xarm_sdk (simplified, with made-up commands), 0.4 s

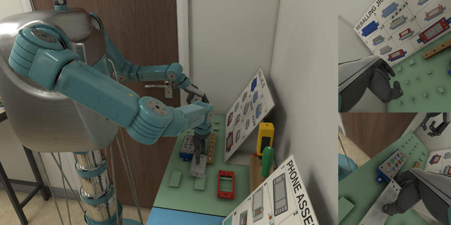R 440 -43 28, -9 -33 -94, 24 91 -34, 65, tips 15 7 124, 21 87 125, 4 86 126. L 480 272 87, 1 -1 -100, -100 0 -1, 8, tips 18 -31 106, 18 -64 108, 6 -43 74. Base. Camera 328 -820 624, 1 89 -45, 100 -4 -6
right.set_servo_cartesian([439.9, -42.5, 27.9, -160.1, 0.1, 165.2])
right.set_gripper_position(573)
right.move_thumb(14.8, 7.0, 124.4)
right.move_index(21.2, 87.1, 125.3)
right.move_middle(4.2, 86.5, 125.8)
left.set_servo_cartesian([479.9, 271.7, 87.0, -179.7, -0.4, -89.8])
left.set_gripper_position(69)
left.move_thumb(17.6, -30.7, 106.3)
left.move_index(17.6, -63.9, 107.9)
left.move_middle(6.4, -43.1, 74.3)
base.move(0.0, 0.0, 0.0)

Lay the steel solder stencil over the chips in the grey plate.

right.set_servo_cartesian([435.4, -61.2, 26.9, -159.7, 0.1, 165.2])
right.set_gripper_position(566)
right.move_thumb(14.9, 7.8, 124.4)
right.move_index(21.1, 85.7, 125.3)
right.move_middle(4.2, 86.5, 124.8)
left.set_servo_cartesian([480.0, 271.5, 87.0, -179.7, -0.4, -89.8])
left.set_gripper_position(71)
left.move_thumb(17.5, -29.8, 106.4)
left.move_index(17.3, -63.7, 107.8)
left.move_middle(6.4, -43.2, 74.5)
